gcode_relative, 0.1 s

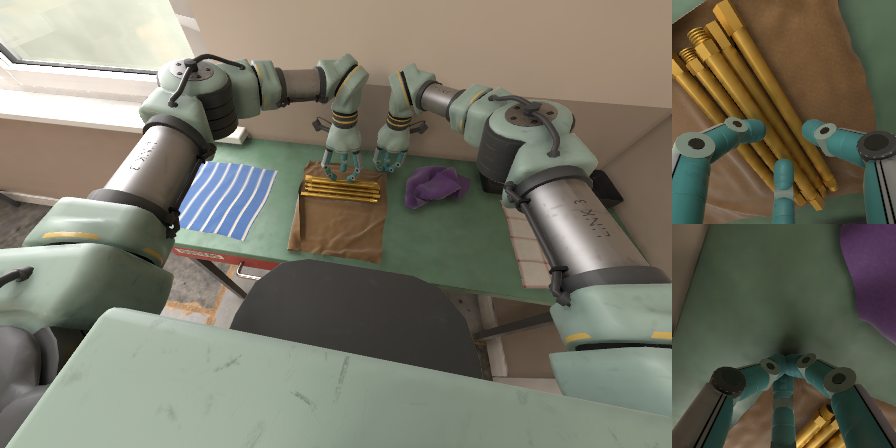R 653 -49 759, 3 1 -100, -100 -2 -3, 0, tips 0 -5 148, 5 4 147, -9 4 148. L 576 77 785, -10 0 -100, 99 3 -10, 35, tips 0 26 147, 22 -13 147, -22 -13 147. Base. Head 10 56. Camera 97 13 1243, 55 10 -83, 17 -99 0

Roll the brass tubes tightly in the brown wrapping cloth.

T1 G91 G1 X0.0 Y0.0 Z0.0 A0.0 B0.0 C0.0 S49.0
T2 G91 G1 X2.8 Y0.0 Z-1.8 A0.0 B-0.6 C0.1 S35.4
